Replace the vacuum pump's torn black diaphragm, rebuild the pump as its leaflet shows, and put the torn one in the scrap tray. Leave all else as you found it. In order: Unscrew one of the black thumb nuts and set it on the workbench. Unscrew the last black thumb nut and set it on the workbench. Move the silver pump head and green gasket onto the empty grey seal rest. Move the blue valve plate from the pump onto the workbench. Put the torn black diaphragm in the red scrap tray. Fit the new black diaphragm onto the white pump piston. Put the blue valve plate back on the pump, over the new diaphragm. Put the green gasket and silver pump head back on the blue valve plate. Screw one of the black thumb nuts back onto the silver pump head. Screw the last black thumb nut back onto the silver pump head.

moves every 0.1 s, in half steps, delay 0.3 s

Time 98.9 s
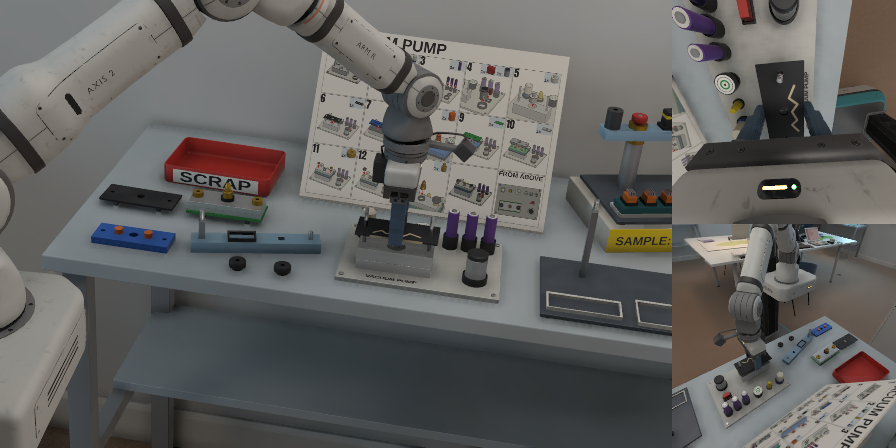C528 R536699624500600500483500401055e468592582

R460466540
R441482561
R433494573500502500500
R428500577
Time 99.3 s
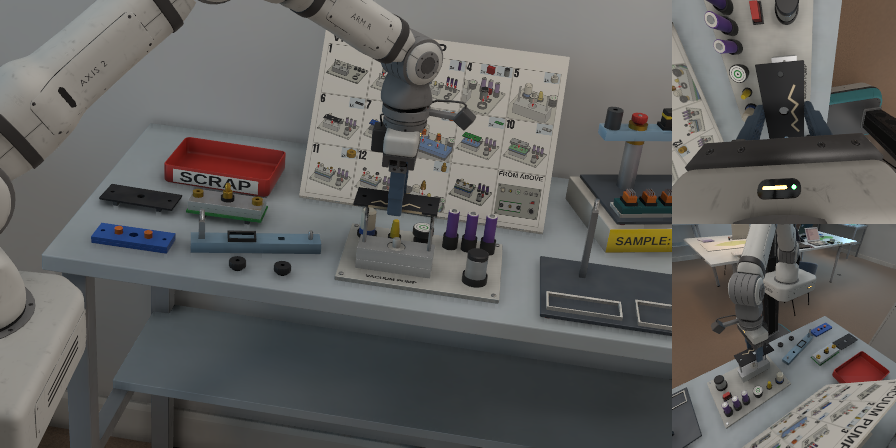C528 R532689628500600500483500401055e463587582

R428500577
R427498576
R427498576
R428500577
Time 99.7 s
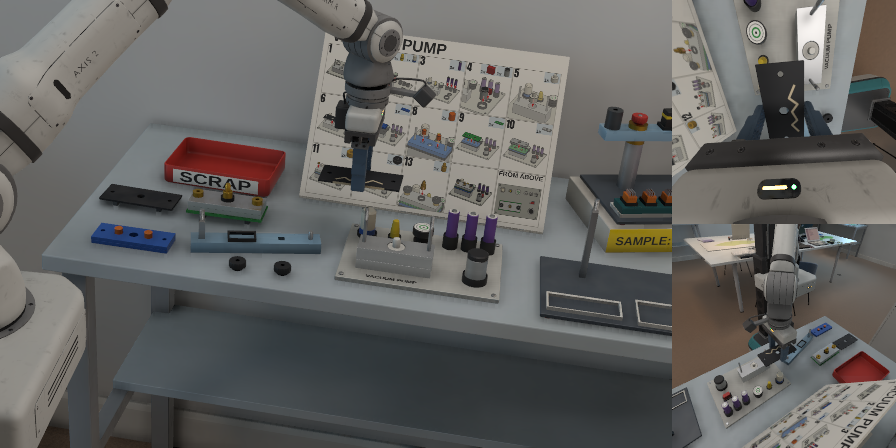C528 R517688644500600500482500402055e455585589

R428500577501502502500
R428500577
R426500576
R426500576
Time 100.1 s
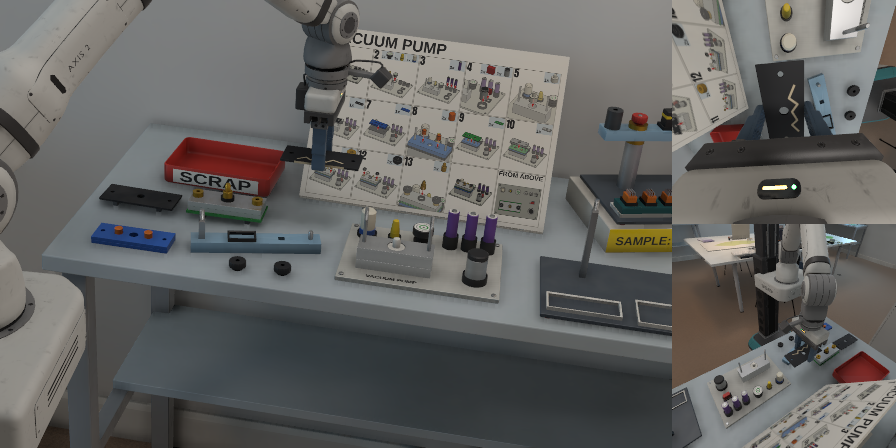C528 R502688660500600500482500402055e448586597

R428500577
R428498577
R427500576
R428498577502502499500
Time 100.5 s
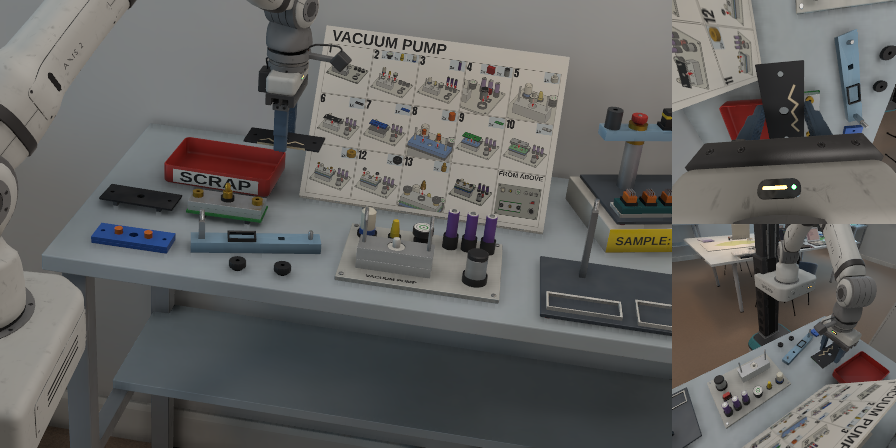C528 R487688677500600500481500402055e441589605

R429502575
R435518568
R447540555
R471558534
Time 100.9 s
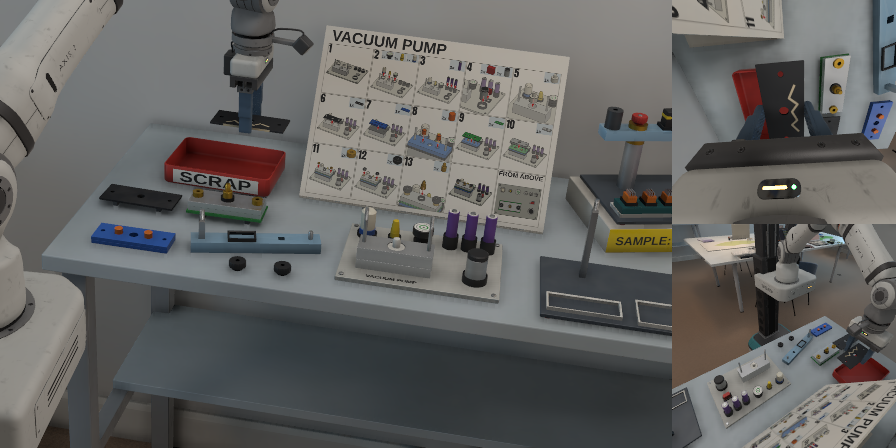C528 R474688691500600500481500402055e436593612

R490568513
R500558500
R502542499
R500520500
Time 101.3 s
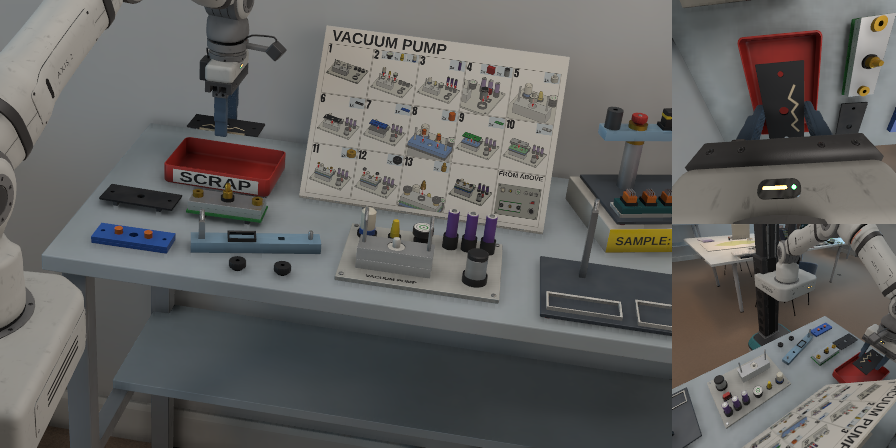C528 R464699700500600500481500402055e432604621

hold
hold
hold
hold
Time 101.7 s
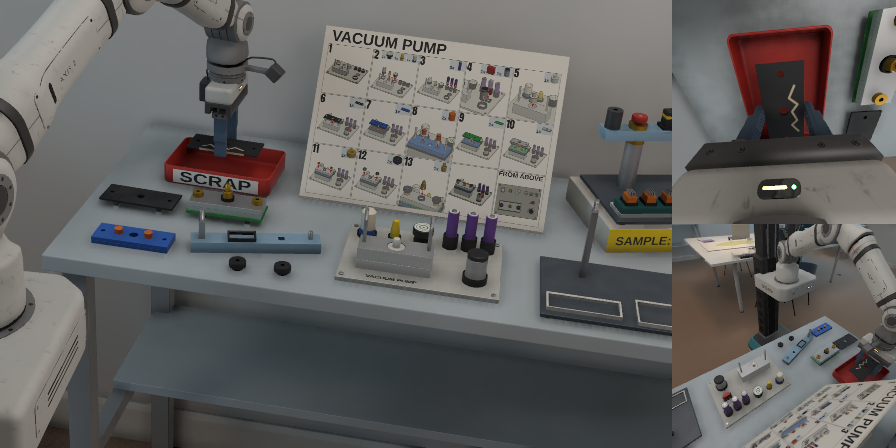C528 R464705700500600500481500402055e432607622

R500520500
R500540500
R500550500
R502544499
R502532499
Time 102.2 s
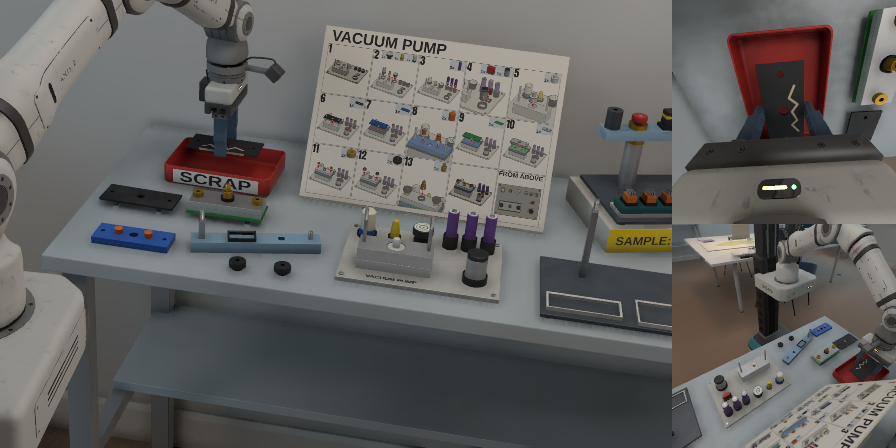C528 R464708700500600500481500402055e433609623

R500524500
hold
R499502498
hold
